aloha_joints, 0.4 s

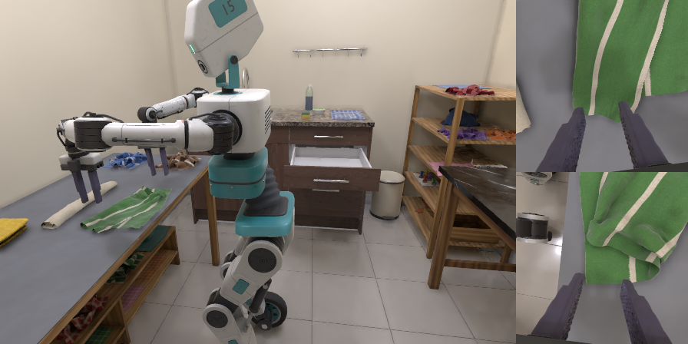R joints 95 36 -98 102 -84 86 -24, 436 -147 879, -7 -1 -100, 100 -1 -7, 49. L joints 96 26 -101 72 100 -85 -45, 552 157 887, -3 -1 -100, -100 1 3, 44. Torso joints 324. Base. Camera -192 1058 1351, 14 -93 -35, -99 -15 -2
[1.681, 0.447, -1.768, 1.255, 1.742, -1.477, -0.791, 0.34, 1.655, 0.631, -1.715, 1.780, -1.465, 1.499, -0.423, 0.38, 0.324, 0.000, 0.000, 0.000]

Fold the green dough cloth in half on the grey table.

[1.668, 0.554, -1.787, 1.515, 1.686, -1.417, -0.636, 0.34, 1.613, 0.673, -1.746, 1.826, -1.549, 1.435, -0.413, 0.36, 0.329, 0.000, 0.000, 0.000]
